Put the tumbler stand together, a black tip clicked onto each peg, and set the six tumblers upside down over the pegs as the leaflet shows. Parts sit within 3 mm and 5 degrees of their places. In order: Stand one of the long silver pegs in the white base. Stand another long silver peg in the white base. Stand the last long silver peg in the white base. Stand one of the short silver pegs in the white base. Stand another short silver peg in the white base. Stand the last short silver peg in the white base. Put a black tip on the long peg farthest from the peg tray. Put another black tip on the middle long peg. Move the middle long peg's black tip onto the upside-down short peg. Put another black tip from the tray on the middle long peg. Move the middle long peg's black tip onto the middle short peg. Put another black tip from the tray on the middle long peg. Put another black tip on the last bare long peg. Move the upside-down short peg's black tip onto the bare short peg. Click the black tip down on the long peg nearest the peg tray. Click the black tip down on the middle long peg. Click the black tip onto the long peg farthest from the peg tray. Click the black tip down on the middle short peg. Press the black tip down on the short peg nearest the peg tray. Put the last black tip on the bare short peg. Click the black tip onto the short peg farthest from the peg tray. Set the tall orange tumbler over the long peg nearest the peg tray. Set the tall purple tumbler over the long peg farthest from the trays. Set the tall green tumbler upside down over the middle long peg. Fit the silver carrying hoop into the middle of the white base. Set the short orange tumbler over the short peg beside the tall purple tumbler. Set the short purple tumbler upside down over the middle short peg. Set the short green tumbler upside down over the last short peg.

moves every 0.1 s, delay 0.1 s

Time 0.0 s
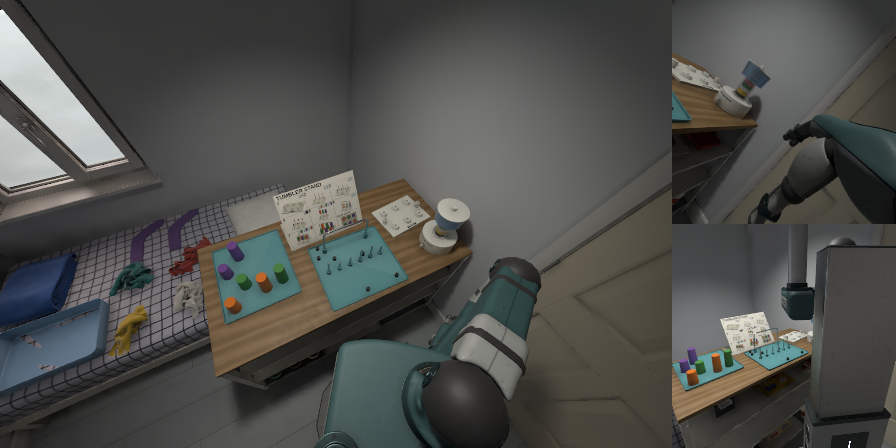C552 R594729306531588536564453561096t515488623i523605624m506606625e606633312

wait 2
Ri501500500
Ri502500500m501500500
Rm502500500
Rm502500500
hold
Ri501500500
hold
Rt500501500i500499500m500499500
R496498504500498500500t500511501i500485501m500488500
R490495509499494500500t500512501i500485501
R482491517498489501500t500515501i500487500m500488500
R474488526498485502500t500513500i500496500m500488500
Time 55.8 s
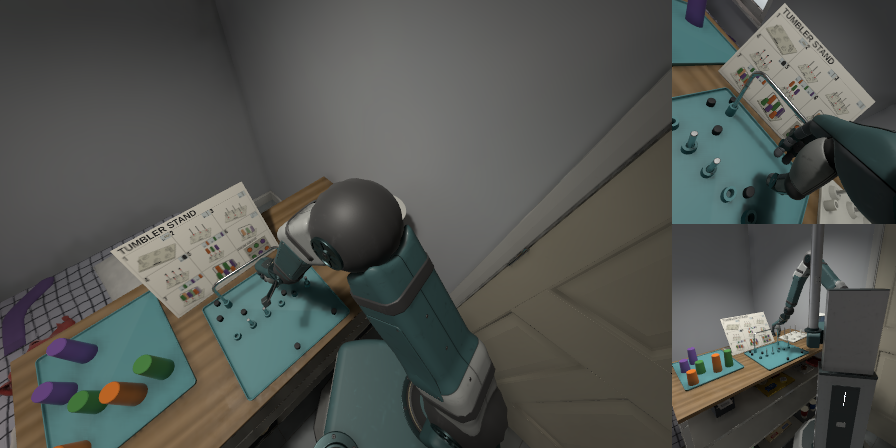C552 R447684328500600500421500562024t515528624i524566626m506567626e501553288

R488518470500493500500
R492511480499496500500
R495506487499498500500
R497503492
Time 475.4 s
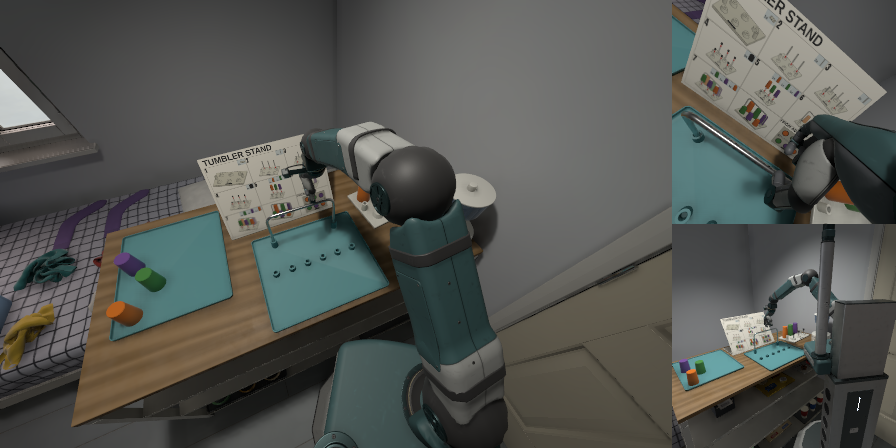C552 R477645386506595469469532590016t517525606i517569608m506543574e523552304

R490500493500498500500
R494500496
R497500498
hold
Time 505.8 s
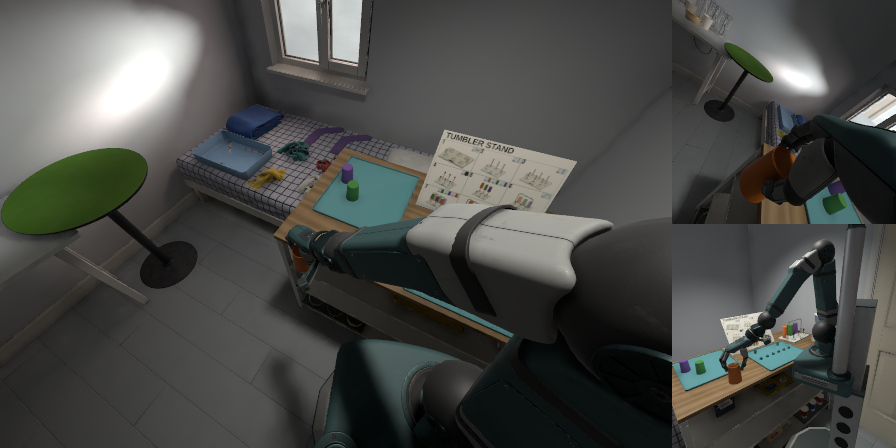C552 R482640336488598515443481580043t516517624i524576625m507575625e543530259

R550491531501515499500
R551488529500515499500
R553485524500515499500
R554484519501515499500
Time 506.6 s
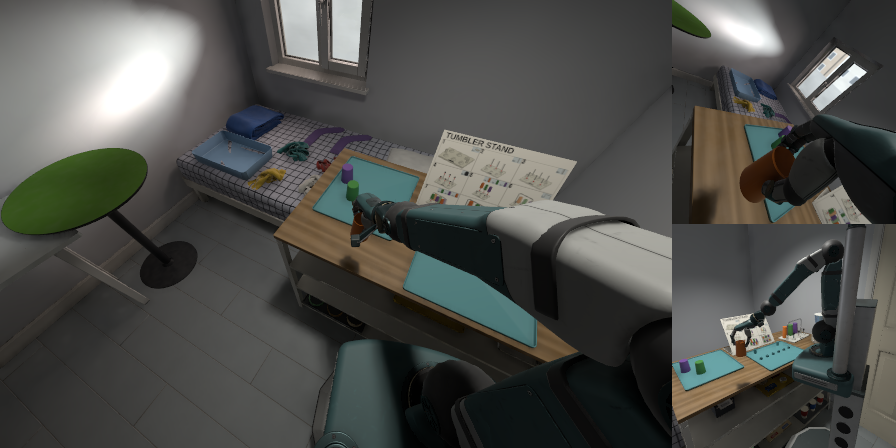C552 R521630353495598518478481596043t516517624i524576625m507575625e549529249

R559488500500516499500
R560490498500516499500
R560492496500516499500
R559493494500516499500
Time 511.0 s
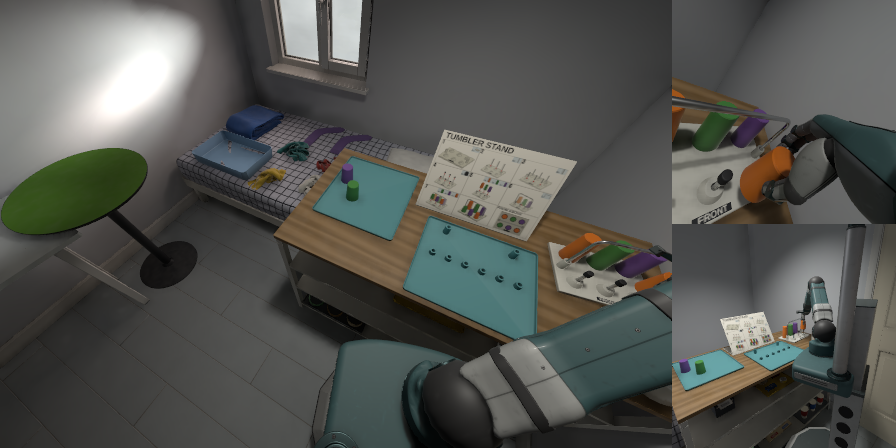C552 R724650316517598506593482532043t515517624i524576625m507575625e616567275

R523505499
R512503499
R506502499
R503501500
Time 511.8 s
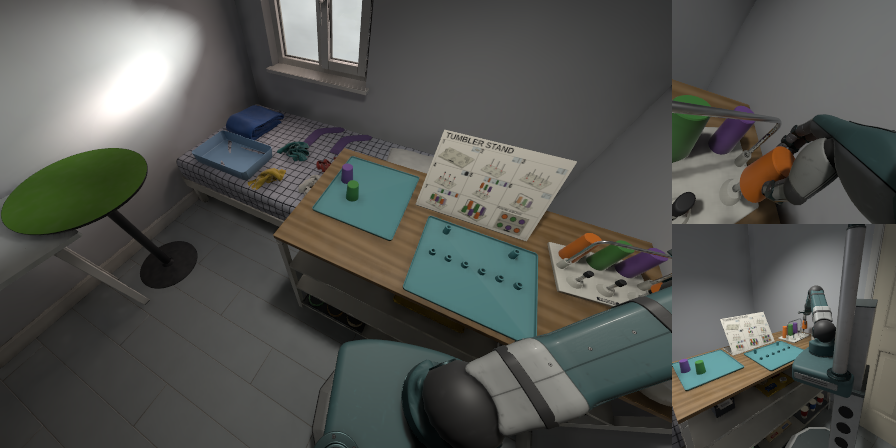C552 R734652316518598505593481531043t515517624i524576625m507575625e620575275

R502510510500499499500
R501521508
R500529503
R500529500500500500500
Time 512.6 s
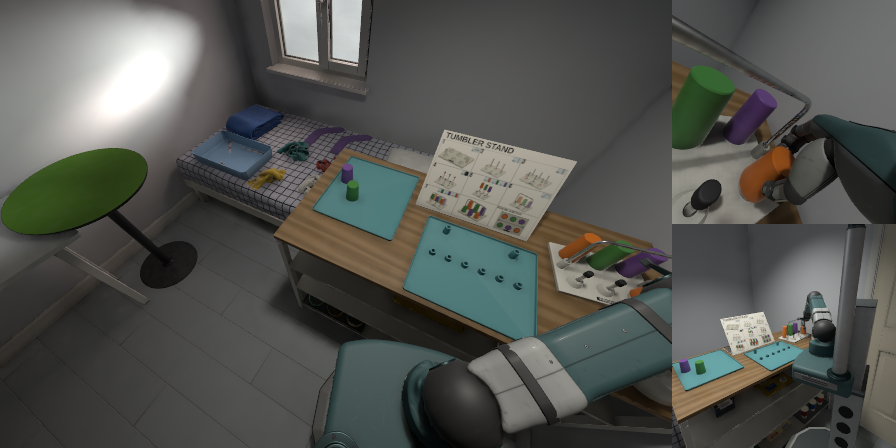C552 R734668318519598506593480532043t515517624i524576625m507575625e623583277

R500506500
R500502500
hold
hold
Rt501509499i500496500m499496500
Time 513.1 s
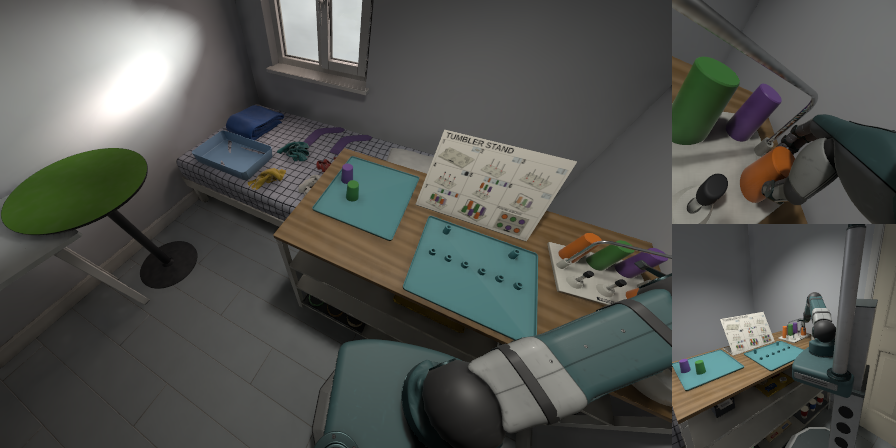C552 R734670318519598506593480532043t515517624i524576625m507575625e624585278

Rt500503500i500499500m500499500
Rt500499500i500501500m500501500
Rt500497500i500503500m501503500
Rt500495500i500505500m500505500
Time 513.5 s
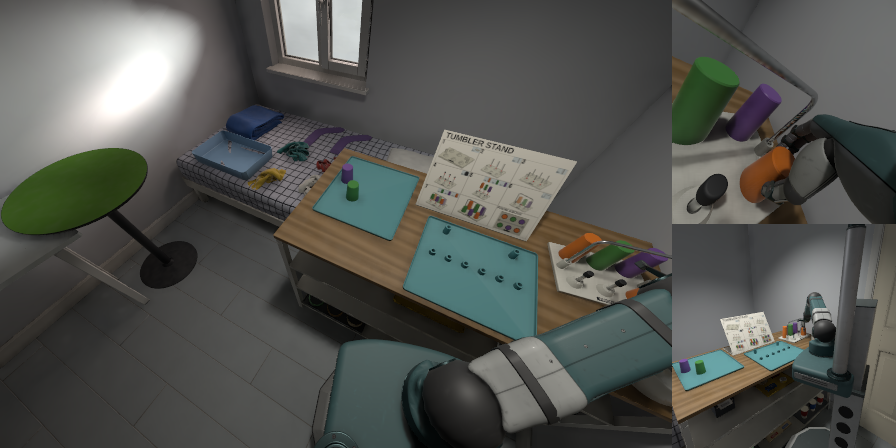C552 R734670318519598506593480532046t515516625i524577625m506577625e624585278

Rt500492500i500508500m500508500
Rt500494500i500506500m500506500
Rt500497500i500503500
R500498500m500501500
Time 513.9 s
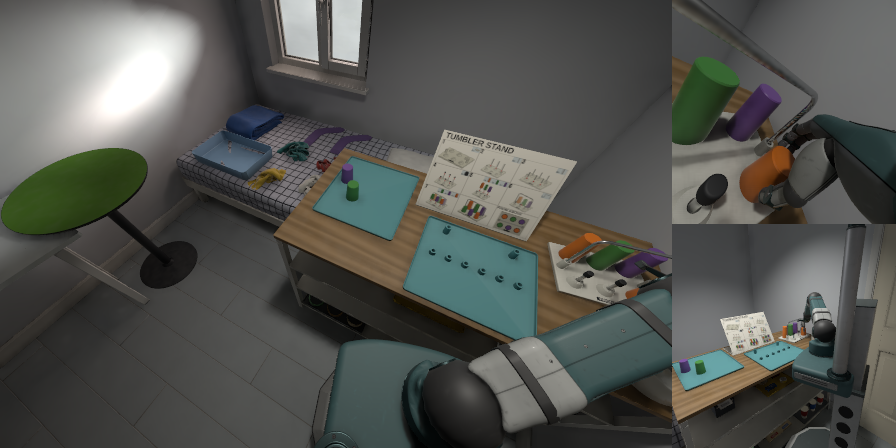C552 R734670318519598506593480532060t515509625i524584625m507584625e624585278

R500490500
R498482500
R491480501500499500500
R481483502
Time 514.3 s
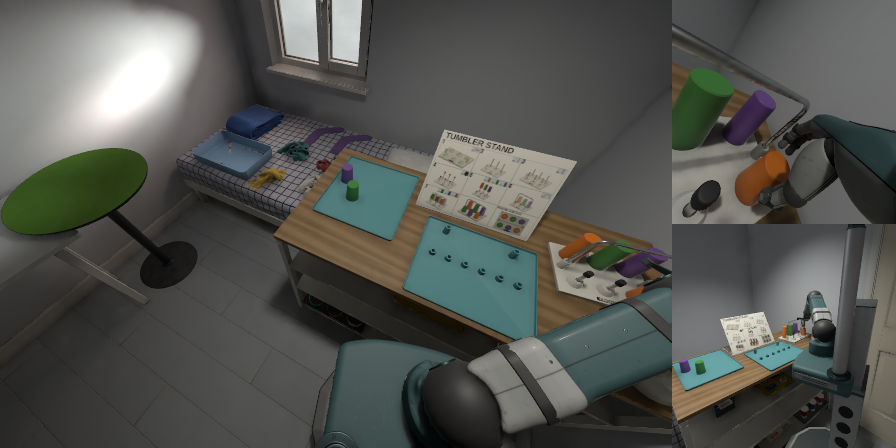C552 R733666318519598506593480532061t515509625i524584625m507584625e623582277

R466486504500498500500
R453489506500497500500
R447491507500496500500
R446492508500496501500
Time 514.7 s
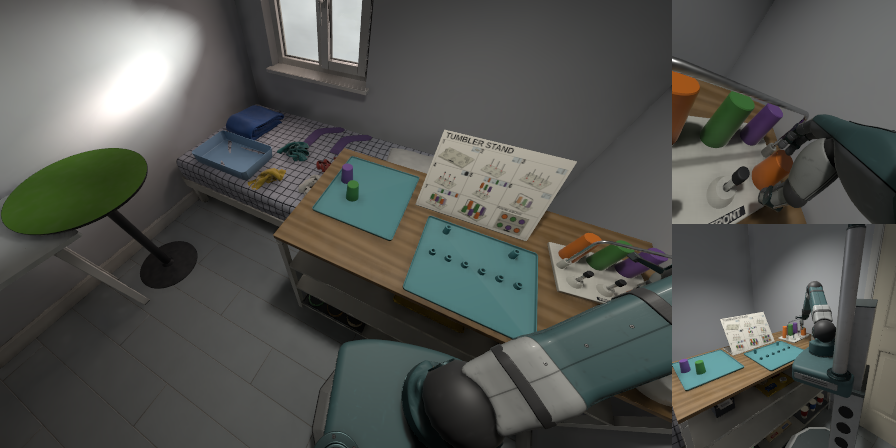C552 R715659321520598507591479536061t515509625i524584625m507584625e612564277

R446493510499495501500
R445494511499495501500
R446495513500494501500
R446495514500494501500
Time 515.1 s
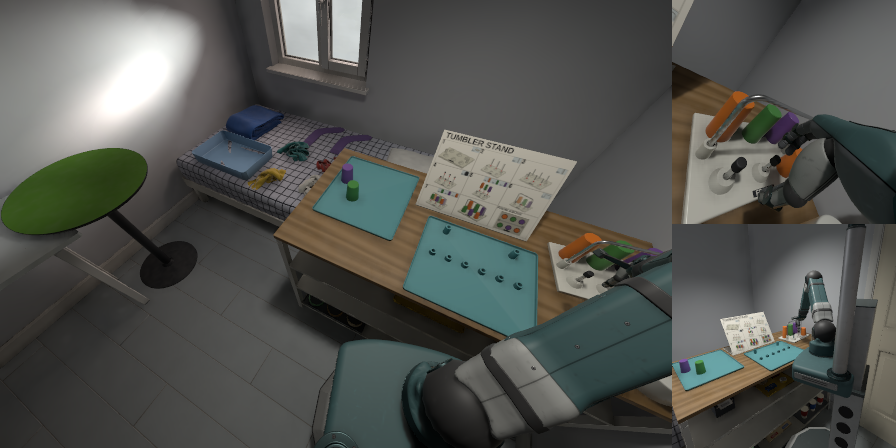C552 R695657324519598508589479542061t515509625i524584625m507584625e603554277

R446496517500493501500
R447497519500492501500
R448498522499491501500
R449499525500491501500
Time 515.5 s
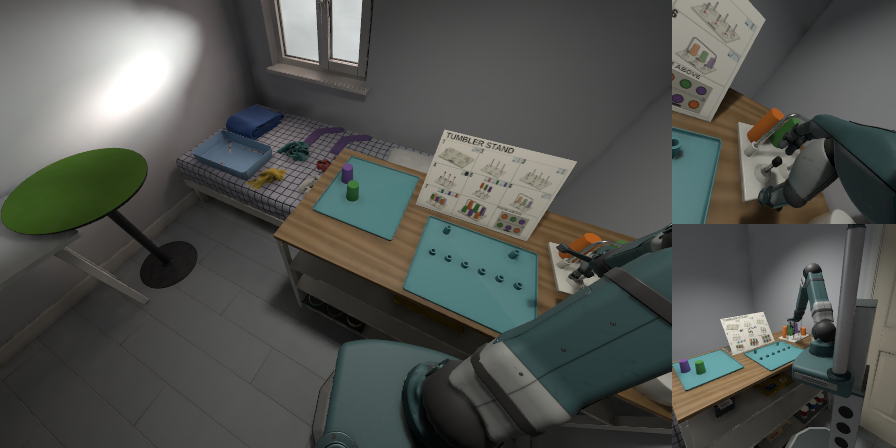C552 R672655331518598510584480551061t515509625i524584625m507584625e591545277

R451500528500490501500
R452500532500489501500
R453502535500489501500
R455503537500489501500
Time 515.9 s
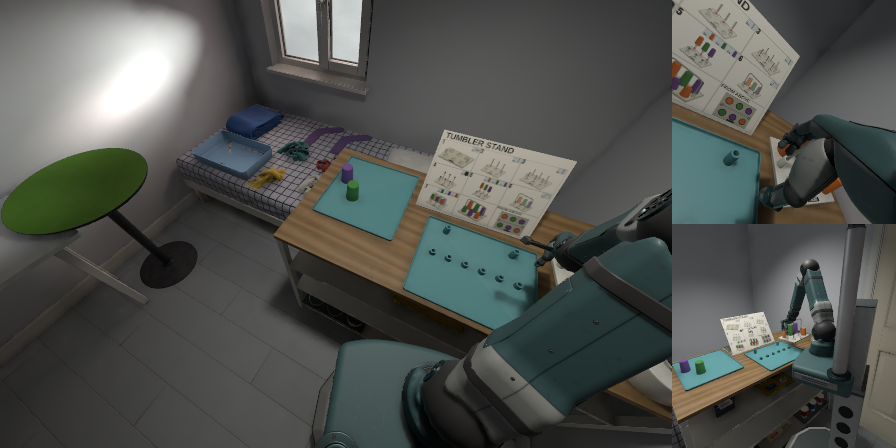C552 R650655344516598512574480564061t515509625i524584625m507584625e581541280

R457504538500488501500
R458504540500488501500
R458504541500488501500
R458505542501488501500
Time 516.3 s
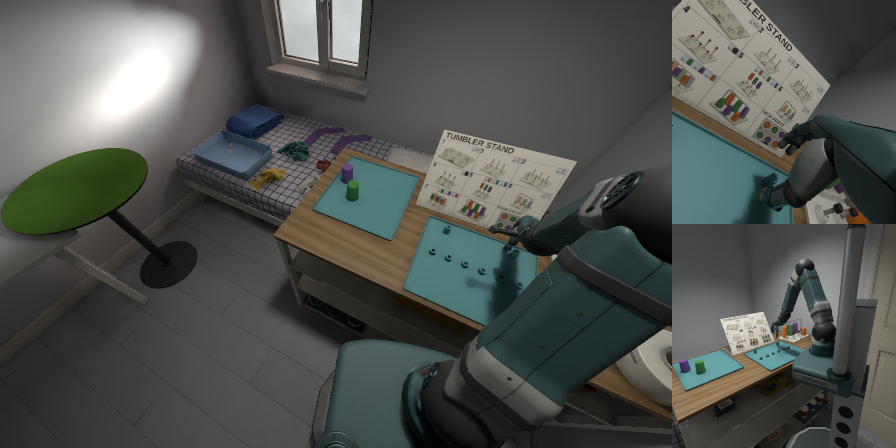C552 R635657357513598514564481575061t515509625i524584625m507584625e577541284

R458505541501488500500
R457504539501489500500
R455503537500489501500
R454502536500489501500
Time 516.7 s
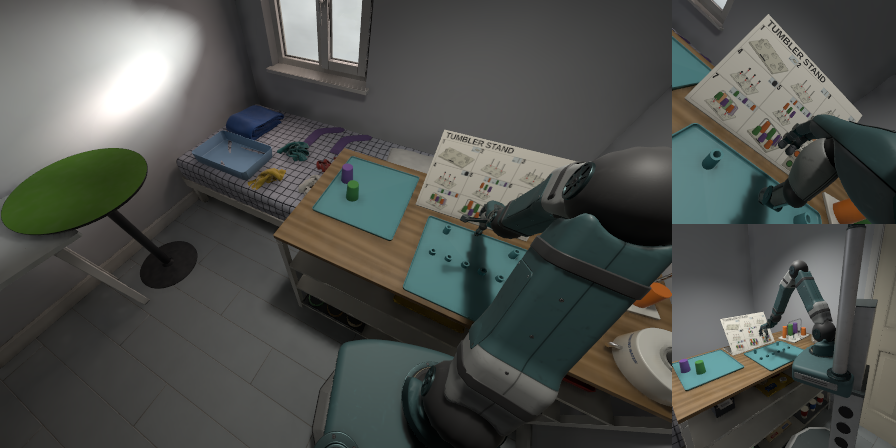C552 R617659374510598516550481584061t515509625i524584625m507584625e573543292

R453502535500489500500
R452502533500489500500
R452501532501489500500
R452501533501489500500
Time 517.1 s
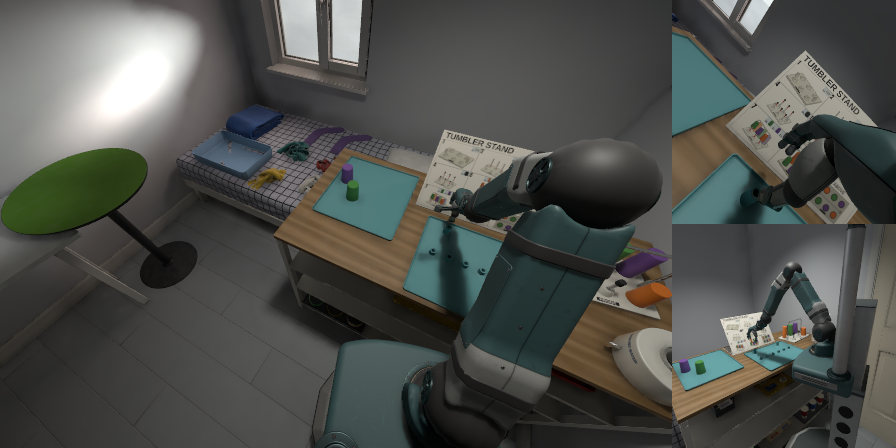C552 R596659389507598518534481592061t515509625i524584625m507584625e566546299

R453501534500490501500
R453501535500490501500
R454502535500491501500
R456502535501491500500
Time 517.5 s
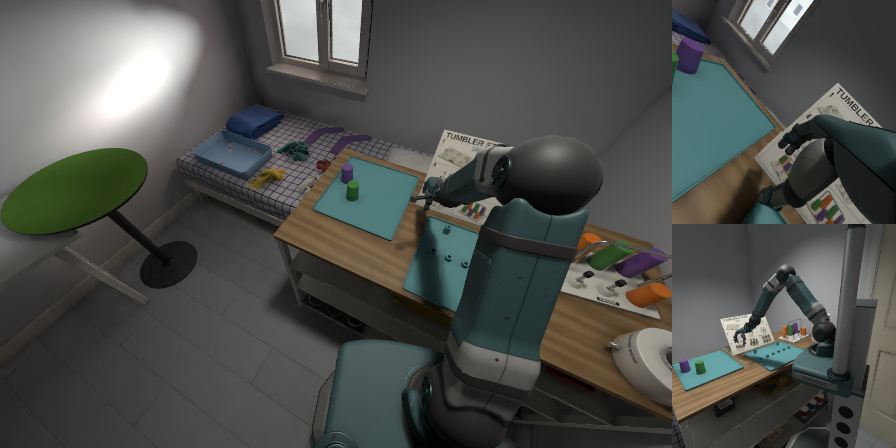C552 R577660404504598518520482596061t515509625i524584625m507584625e560550307

R456502536501491500500
R456502537500492500500
R456502537500492501500
R456502536501493500500
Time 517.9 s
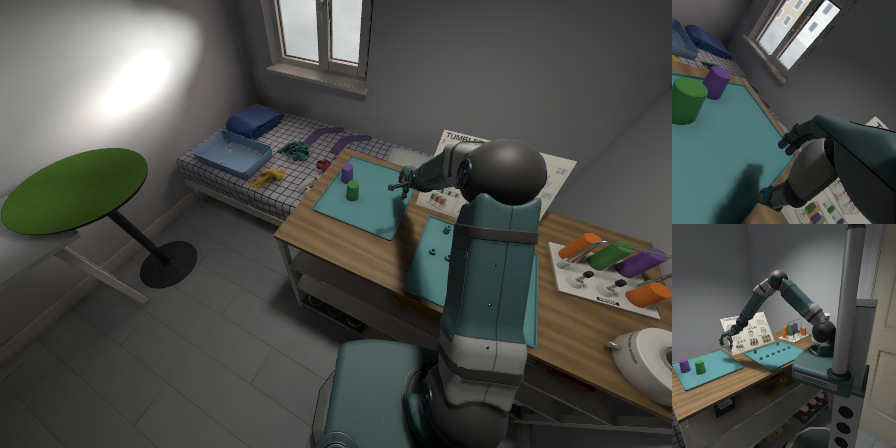C552 R561661418502598518509482598061t515509625i524584625m507584625e555555313

R456502535501493500500
R456502535501493500500
R457502535501493500500
R456502535501494500500
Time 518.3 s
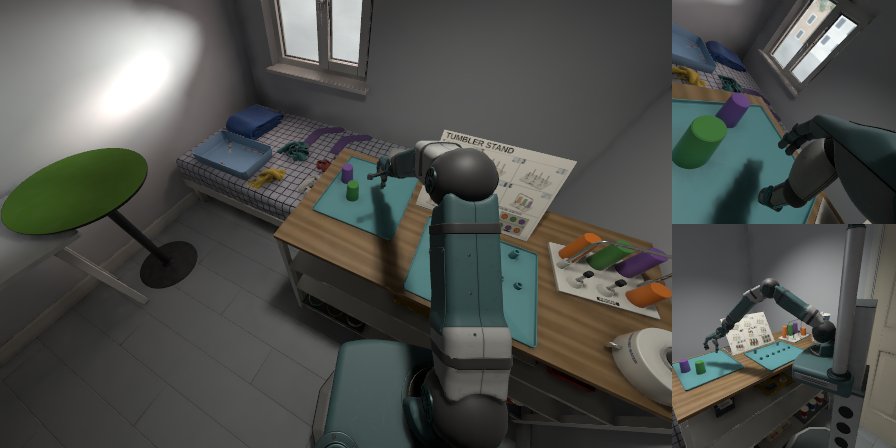C552 R542662433500598518499482598061t515509625i524584625m507584625e548564321

R456502534501494501500
R456501533501494500500
R457501532501494500500
R460501529501495500500
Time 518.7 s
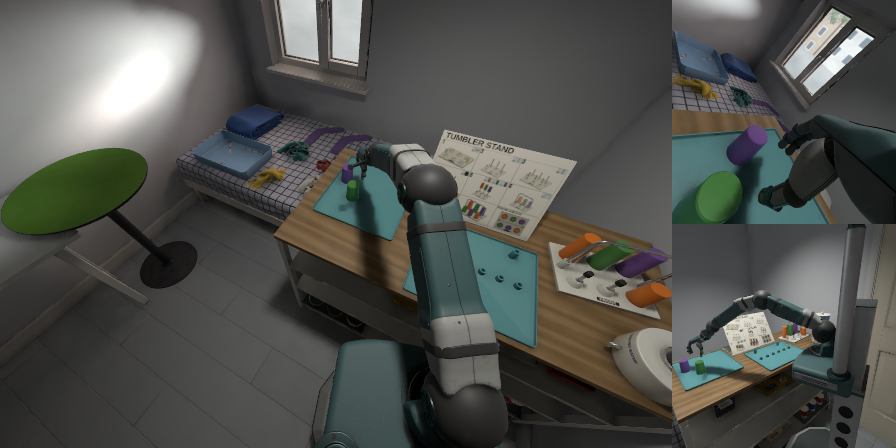C552 R524663447498598518489482598061t515509625i524584625m507584625e541578329

R469501521501496500500
R480500514
R489499508501499501500
R494500504
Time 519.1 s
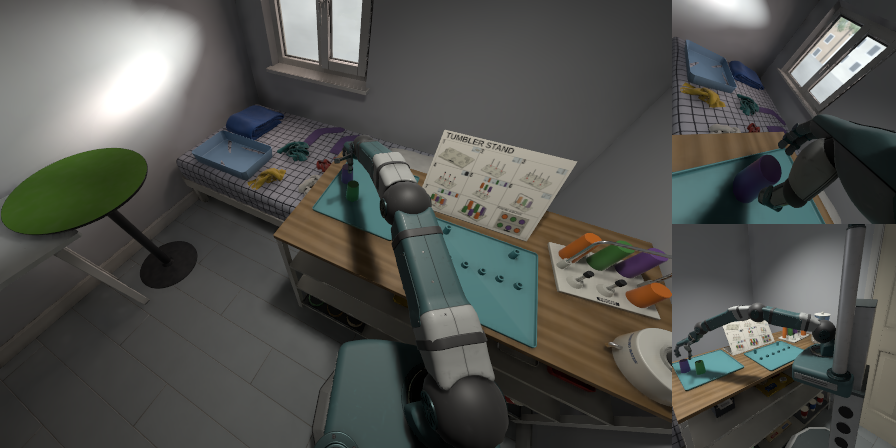C552 R512663455497598518485481597061t515509625i524584625m507584625e535593334

R497500502
hold
hold
R504503505
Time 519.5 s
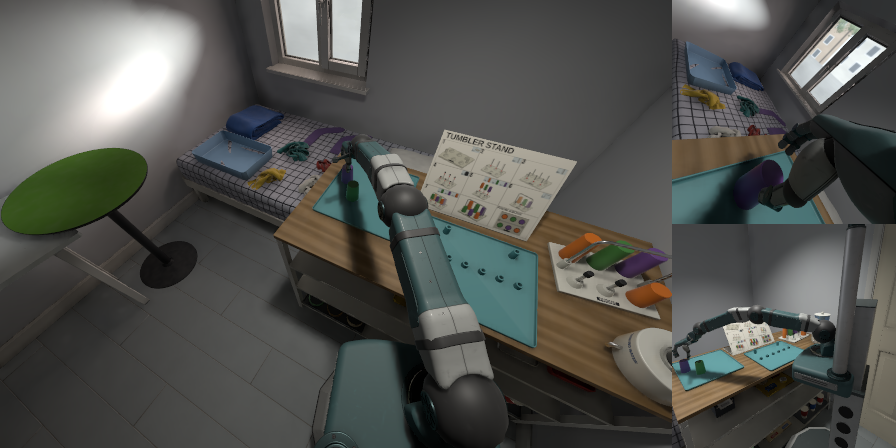C552 R511663456497598519485481597061t515509625i524584625m507584625e535596334

R506508509
R505517507500501500500
R502522503500500500500
R501519500
